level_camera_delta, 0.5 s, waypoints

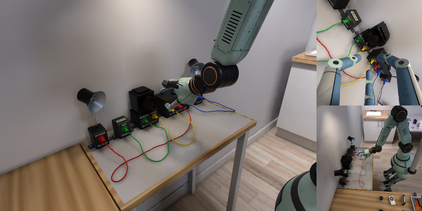R 31 315 660, -49 57 65, 52 -41 75, 44, tips 0 -30 147, 26 15 147, -26 15 146. Base. Camera 494, -3 46 89, 100 6 0

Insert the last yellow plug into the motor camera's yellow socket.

done
